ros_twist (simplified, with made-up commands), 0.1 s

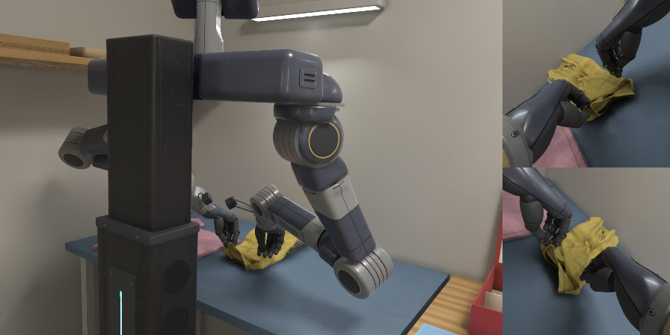R 358 89 48, 5 17 -98, 91 39 12, 0, tips 12 62 114, 19 47 122, 3 49 123, -12 51 122, -27 53 109. L 348 204 46, 6 -17 -98, -93 34 -12, 0, tips 12 -46 122, 22 -56 126, 3 -58 127, -12 -49 122, -28 -51 109. Base. Camera -599 -613 484, 78 61 -16, 62 -78 4

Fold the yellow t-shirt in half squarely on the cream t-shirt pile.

right_twist: {linear: {x: -0.009, y: -0.001, z: -0.002}, angular: {x: 0.00, y: 0.02, z: -0.05}}
right_gripper: {position: 0.005}
right_thumb: {thumb_x: -0.021, thumb_y: -0.121, thumb_z: 0.038}
right_index: {index_x: 0.010, index_y: 0.078, index_z: 0.013}
right_middle: {middle_x: -0.006, middle_y: 0.043, middle_z: 0.010}
right_ring: {ring_x: 0.000, ring_y: 0.038, ring_z: 0.000}
right_little: {little_x: 0.004, little_y: 0.023, little_z: 0.000}
left_twist: {linear: {x: -0.029, y: 0.004, z: -0.018}, angular: {x: 0.08, y: -0.03, z: 0.07}}
left_gripper: {position: 0.000}
left_thumb: {thumb_x: 0.000, thumb_y: 0.000, thumb_z: 0.000}
left_index: {index_x: 0.000, index_y: 0.000, index_z: 0.000}
left_middle: {middle_x: 0.000, middle_y: 0.000, middle_z: 0.000}
left_ring: {ring_x: 0.000, ring_y: 0.000, ring_z: 0.000}
left_little: {little_x: 0.000, little_y: 0.000, little_z: 0.000}
cmd_vel: {linear: {x: 0.000, y: 0.000}, angular: {z: 0.00}}
